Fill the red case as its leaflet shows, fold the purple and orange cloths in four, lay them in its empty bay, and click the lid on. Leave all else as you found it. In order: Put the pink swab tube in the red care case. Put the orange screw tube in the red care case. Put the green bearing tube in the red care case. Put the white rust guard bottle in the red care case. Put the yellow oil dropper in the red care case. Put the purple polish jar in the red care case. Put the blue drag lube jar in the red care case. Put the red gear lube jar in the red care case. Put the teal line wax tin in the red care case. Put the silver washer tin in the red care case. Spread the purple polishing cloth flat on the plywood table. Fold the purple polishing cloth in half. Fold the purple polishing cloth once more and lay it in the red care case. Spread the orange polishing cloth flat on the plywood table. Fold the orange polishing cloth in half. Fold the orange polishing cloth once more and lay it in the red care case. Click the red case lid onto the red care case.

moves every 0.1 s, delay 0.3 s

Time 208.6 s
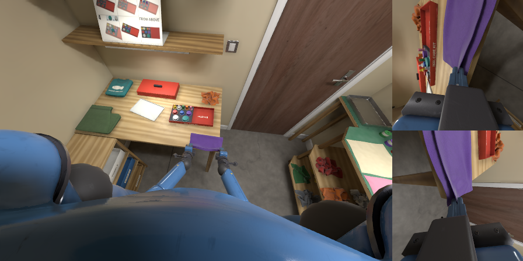C559 R541731341511558581508418557002e549653228 L483731350512557581492582443002e439653247

R500498499500500500512 L499498500500500500512
R500496498 L499496499
hold
L500499499
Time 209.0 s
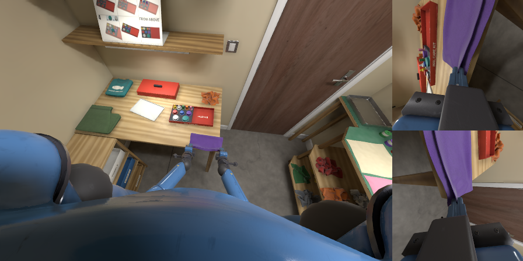C559 R541730341511558581508418557002e549652228 L483730350512557581492582443002e439653247

hold
hold
hold
hold
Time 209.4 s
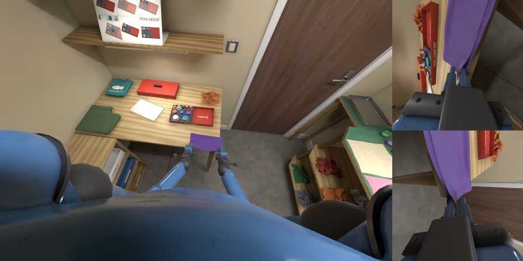C559 R541730340511558581508418557014e549652227 L483730349512557581492582443014e439653246

R499498493 L499498493
R498497486 L498497486
R499495480498502500500 L496495480499500500500
R502493478495504501504 L494491479497500500503
R506492483492507501500 L493490485495500501500
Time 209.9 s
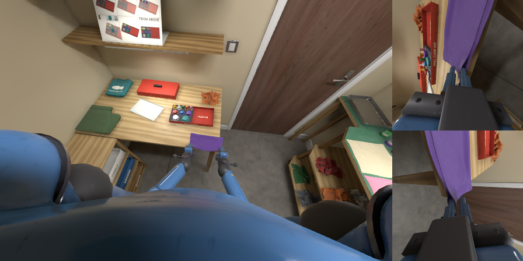C560 R541729337511558581508418557014e550652224 L483729346512558581492582443014e437652243

R509492491489509502506 L493490494494500501505
R510493497487510503500 L492490500493500501500
R510494498487510504507 L492489501493500501507
R510493497487510504500 L493489500493500501500
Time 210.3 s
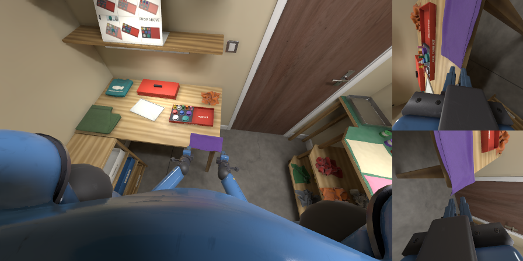C559 R543726331518567572516425565016e552651220 L480725341511563577491578438014e432651238

R510492496488510504503 L493489500493500501500
R509491495488511505500 L493489500493500501500
R509492496488511505503 L493489499493500501504
R509492497488510506500 L493489499493500501500
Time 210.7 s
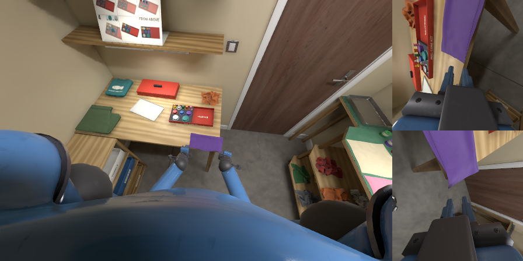C560 R547723329522580555530441574026e551652222 L477720340510571570490570430021e432651235

R509492496488510506500 L493489500493500501500
R508491496489510506500 L492489501493500501500
R508492496489510507505 L492489501493500501504
R508492496489510508500 L492489500493499501500
